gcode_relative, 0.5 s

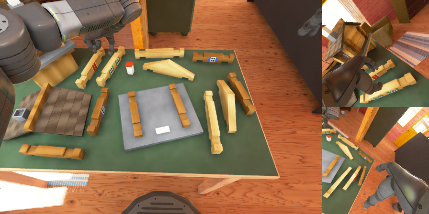R 386 -264 296, 0 0 -100, 100 0 0, 96, tips 15 -12 123, 24 105 124, 6 106 125, -10 40 67, -22 39 60. L 674 236 75, 4 16 -99, -19 -97 -16, 41, tips 15 -19 124, 24 -74 126, 7 -74 125, -10 -40 63, -22 -39 56. Base. Camera 161 0 458, 55 2 -83, 2 -100 -1

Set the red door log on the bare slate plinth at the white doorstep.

T1 G91 G1 X0.2 Y0.5 Z0.1
T2 G91 G1 X1.8 Y29.7 Z-19.5 A0.4 B0.1 C0.8 S40.8
T2 M100 (ring) 0.2 0.6 2.2
T2 M100 (little) 0.2 -0.4 3.5
